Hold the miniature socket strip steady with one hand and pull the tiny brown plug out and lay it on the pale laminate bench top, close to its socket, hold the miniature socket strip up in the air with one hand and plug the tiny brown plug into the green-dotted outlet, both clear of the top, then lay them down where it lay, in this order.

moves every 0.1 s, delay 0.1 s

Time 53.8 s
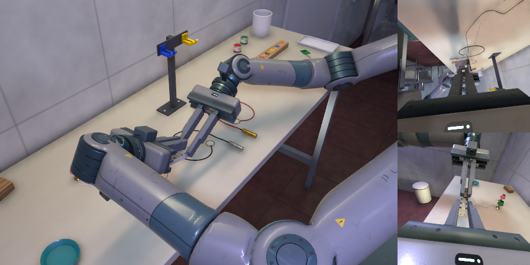C540 R492648406450538422416500554024e605637485 L491641406547550573416500554008e532611312

hold
L502499500
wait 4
L502500500
hold
L501502500
L500503499
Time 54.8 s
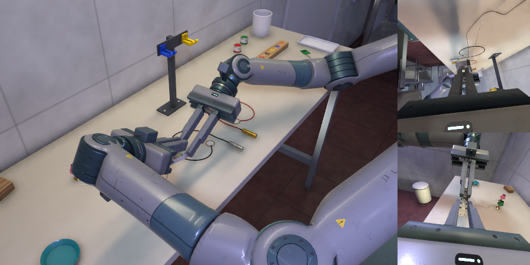C540 R492648406450538422416500554024e605637485 L491641406547550573416500554008e533611312

L500505498
L500506498
hold
hold
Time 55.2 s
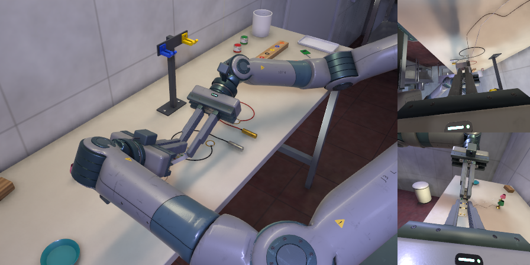C540 R492649406450539422416500554024e605637485 L491643406547550573416500554008e533612312

hold
L501501499
hold
hold
L501501500493500505508
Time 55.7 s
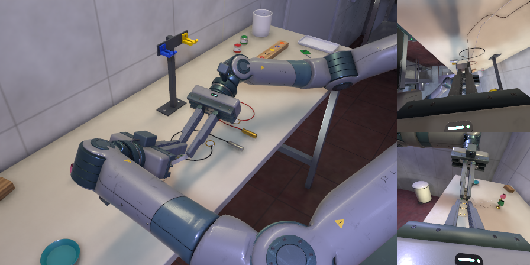C540 R492649406450539423416500554024e605637485 L491643405547549573416500554008e533612312

L502502500486500509500
L502502501481500513500
L502502500480500513500
L502502500485500510500
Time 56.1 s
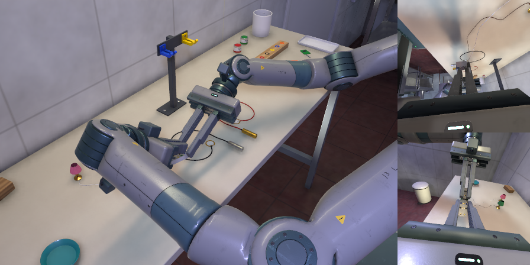C540 R492649406450538422416500554024e605637485 L491643406542563565416500554009e532609312

L501502499492500505500
L500501499501500500500
L500501498507500495500
L500502498508500495500
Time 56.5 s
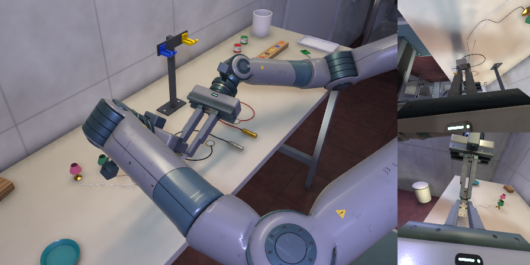C540 R491649406450539423416500554024e605637485 L491643406539569560416500555009e531606312

L501503498
hold
hold
hold
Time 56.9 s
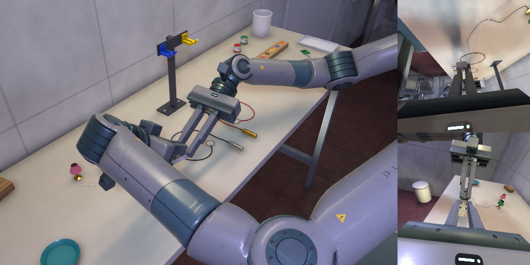C540 R492649406450539423416500554024e605637485 L491644405542564565416500554009e532608312

hold
L502500500
L502498501
L502497501
L503497501
L503497501
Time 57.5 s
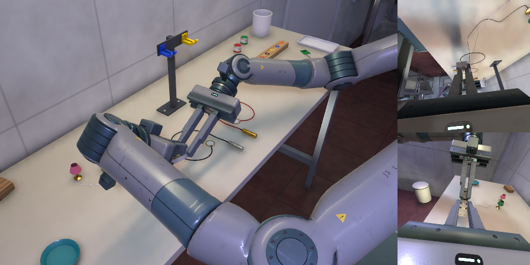C540 R492648406450538422416500554024e605637485 L491644405542564565416500554009e532608312

hold
L502498501
hold
hold
L502498501500500500513
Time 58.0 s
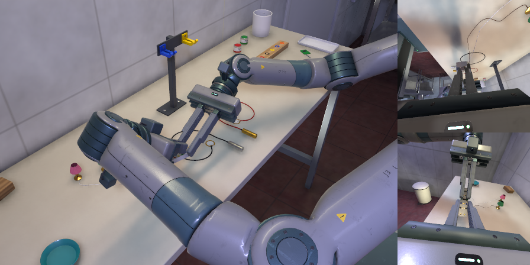C540 R492648406450538422416500554024e605637485 L491643405541564564416500554009e532608312

hold
hold
hold
L501496500
L502491500
